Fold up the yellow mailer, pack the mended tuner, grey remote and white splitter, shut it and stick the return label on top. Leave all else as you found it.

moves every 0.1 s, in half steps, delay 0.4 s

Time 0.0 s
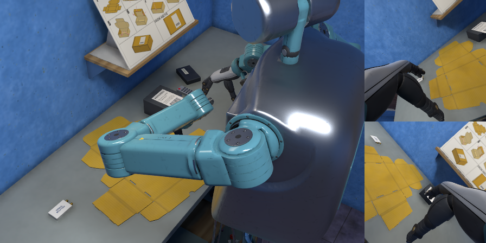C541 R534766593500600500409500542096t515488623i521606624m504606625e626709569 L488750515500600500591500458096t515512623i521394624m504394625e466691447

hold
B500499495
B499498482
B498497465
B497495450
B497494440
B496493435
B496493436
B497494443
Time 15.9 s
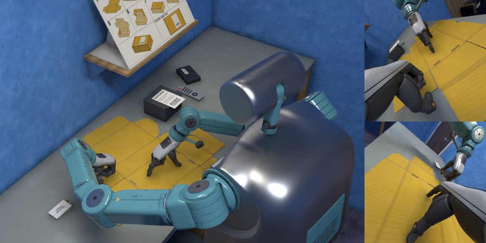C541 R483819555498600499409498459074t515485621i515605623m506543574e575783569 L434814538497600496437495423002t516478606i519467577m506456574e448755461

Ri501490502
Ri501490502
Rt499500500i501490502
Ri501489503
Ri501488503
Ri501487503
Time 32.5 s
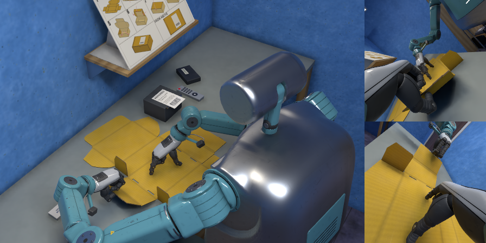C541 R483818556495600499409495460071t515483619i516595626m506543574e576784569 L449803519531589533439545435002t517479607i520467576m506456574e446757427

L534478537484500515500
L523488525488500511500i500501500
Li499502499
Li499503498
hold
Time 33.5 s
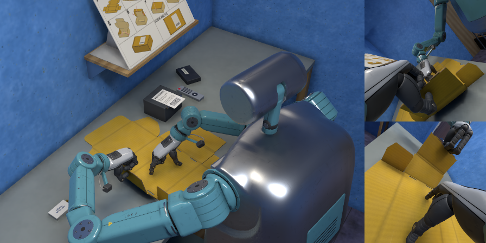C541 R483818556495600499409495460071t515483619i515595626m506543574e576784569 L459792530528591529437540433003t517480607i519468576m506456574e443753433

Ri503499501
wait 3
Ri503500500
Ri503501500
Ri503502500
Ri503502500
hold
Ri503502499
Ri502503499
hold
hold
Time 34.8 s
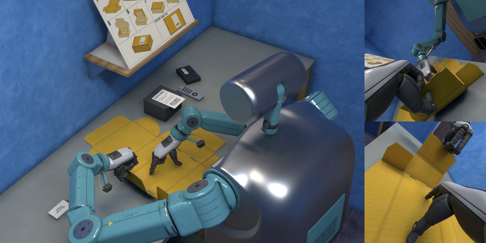C541 R483818556495600499409495460070t515484619i516596626m506543574e576784569 L459792530528592529437540433002t517480607i519468576m506456574e443753433

hold
Ri503501500
hold
Ri503500500
hold
Ri502499501
Ri502498501
hold
Rt500503503i501496502 L499506502
Rt500511505i500492501 L496482499
Rt501517505i500490494 L494446498
R504500498t501517503i500492495 L508438512495498506500i501498501e488462505
R504470501t501515502i500488491 L535460536485494514500e486458531
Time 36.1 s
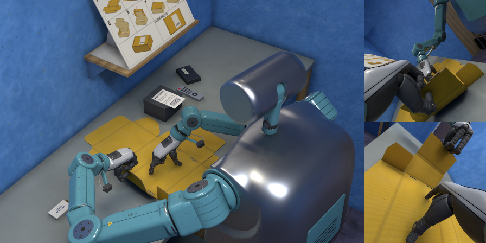C541 R483818556495600499409495460070t515484619i516596626m506543574e576784569 L459792530528591529437540433002t517480607i519468575m506456574e443753433

R508450528501496496500t501513501i500490486 L562498562479490521500e490466563
R518448564501488498500t501510495i501489487 L579530577475486526500
R529474592501484498500t501513488i502490492 L583554581473486527500
R531498604501480496500t501512483i501497497 L579570580475486526500
R531512610501480496500t500510487i500496500 L559588560480490520500
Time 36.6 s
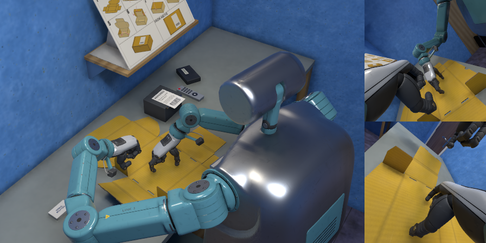C541 R484814556500600500409499459049t515499624i515584619m506543574e575783570 L463782534521595524437532429002t517478607i520467576m506456574e441747435

R532514613503480497500t500508494i500499499 L535604536488494511500e528530562
R531516607503480497500t500508502i502488497m500500498 L517602514495496506500
R530516603503480497500t500502499i500499500m500501500 L505584504
R526512586501484498500t500503497i500497499m500500499 L500552500
R520510568501488498500t501510494i501493497m500500498 L498522499
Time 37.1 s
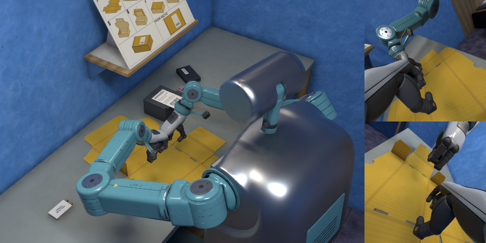C541 R491811581502600501416502445026t516517608i516573608m506543574e576774580 L481800552499600503441502419002t517478607i520467576m506456574e444744462

R511508542503492497500t500500499i499503501m500500501
R504504517i499505502
Rm500500502
hold
hold
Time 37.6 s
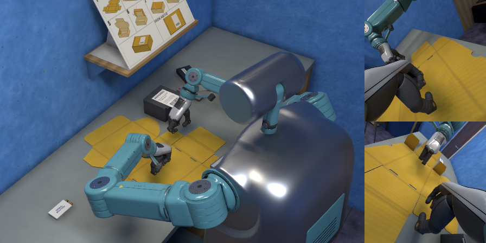C541 R497814604503600502425504434012t517526605i518565605m506543572e572765585 L482815553497600502442500418002t517478607i520467576m506456574e448751466

hold
L500500500
L501498498
hold
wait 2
Li500500502
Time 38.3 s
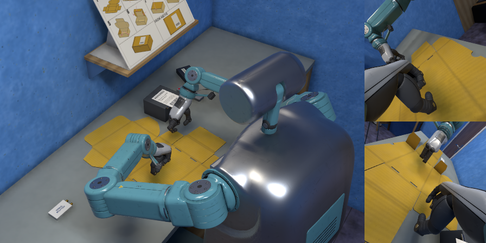C541 R498814605504600503426505433021t516522606i517572608m506543574e571764585 L482815553497600502442500418002t517478607i520467576m506456574e448751466

Lt500506507i501492519m500498508
Lt500522514i502461540m498483528
Lt500540511i502427536m498446540
Lt498548496i500416512m498424526
Lt497538487i499439492m500430505
Lt496520487i499470488
Lt500506494
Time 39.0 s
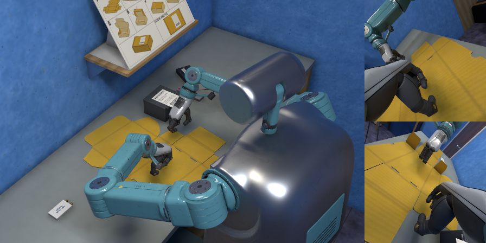C541 R498814605504600503426505433021t516522606i517572608m506543574e571764585 L482814553497600502442500418028t517491617i521447608m505449594e448751466

Lt501502497
Ri504492503
Ri504488499
Ri504486493
Ri502486492
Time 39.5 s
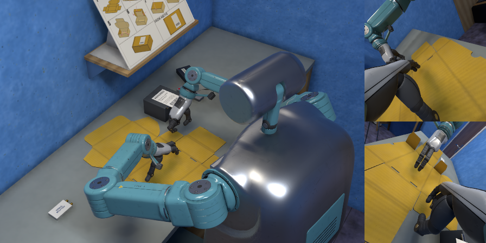C541 R498814605504600503426505433021t516522606i517572608m506543574e571764585 L482814553497600502442500418096t514535608i521371608m504371609e448751466

Ri500487491
Ri499489490
Ri499490489
Ri500491488
Ri499492488
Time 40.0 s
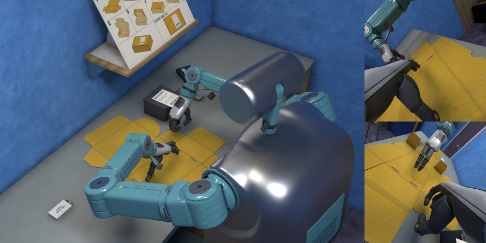C541 R498814605504600503426505433012t516522606i522554602m506543574e571764585 L482814553497600502442500418096t515536606i521371607m504370609e448751466

Ri499493489
Ri499494491
Ri499495493
Ri500497496
R500506500 L502506501
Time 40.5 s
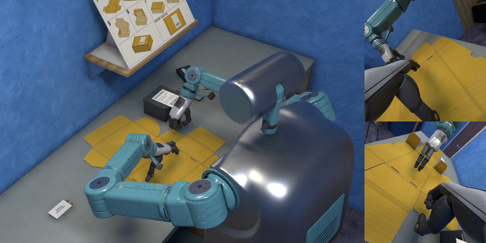C541 R498814605504600503426505433004t516522606i520539584m506543574e571764585 L482814553497600502442500418096t515536606i521371607m504370609e448751466

R498520499 L502524501497500500500
R497534495 L502538501496500502500
R497538495 L502536501497500503500
R497534495 L500532500497500503500
R495526496 L500532500495500503500
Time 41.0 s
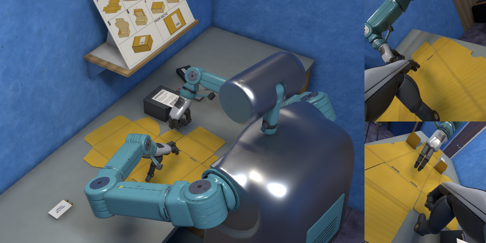C541 R498815605504600503426505433002t516522606i520533576m506543574e571764585 L482815553497600502442500418096t515536606i521371607m504370609e448752466

R492518493 L500534500493500505500
R485510490 L501532498
R484502488497502503500
R488486492493506508500 Lm499504505
R494470498487510515500 Lm499505505
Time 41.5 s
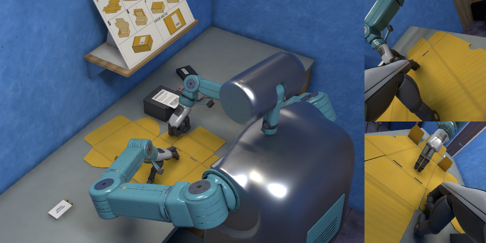C541 R497823603504600503426505433002t516522606i520533576m506543574e568766583 L482822553496600501442498418096t515536606i521370607m505368606e450755468

R494458498478512528500 Lm499505506
R491454495470514540500 Lt501499501i501501501m499506506
R488452492465516549500t501502499 Lm499506507
R485454487465516552500 Li501501501m499507506
R477462480473518543500 Li500501501m498507507
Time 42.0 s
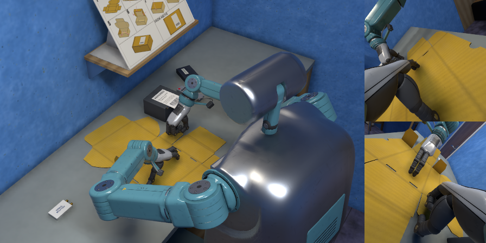C541 R494819601497600497423496437003t516520607i520533576m506543574e570767582 L482823554496600503442500418096t515537606i521369606m505367605e451756468

R470472471482516527500 Lm498508507
R458484460495510506500 Li500501501
R450500454505504488500 Lm498509507
R444522448514500472500
R444538448517500462500 Lm499510507
